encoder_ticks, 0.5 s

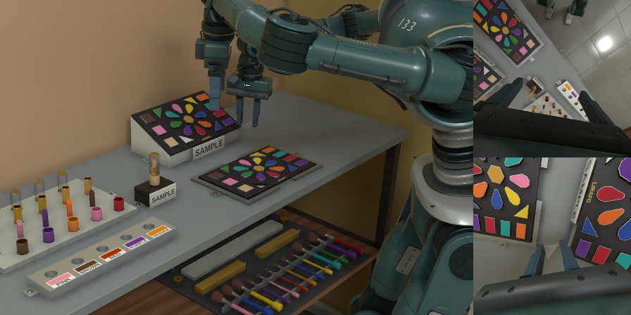R joints 42 65 -53 100 -110 85 -47, 428 -371 913, 1 0 -100, 97 -23 1, 31. L joints 102 14 -92 82 -78 92 -112, 481 17 1125, 0 0 -100, 0 100 0, 110. Torso joints 478. Base. Camera 368 1507 1672, 4 -91 -42, -100 -6 3
2523,2783,1448,3183,797,3015,1508,31,3210,2211,998,2981,1156,3099,771,110,478,0,0,2048

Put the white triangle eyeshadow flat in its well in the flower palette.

2519,2627,1401,3290,690,3092,1865,28,3210,2211,998,2981,1156,3099,771,110,478,0,0,2048
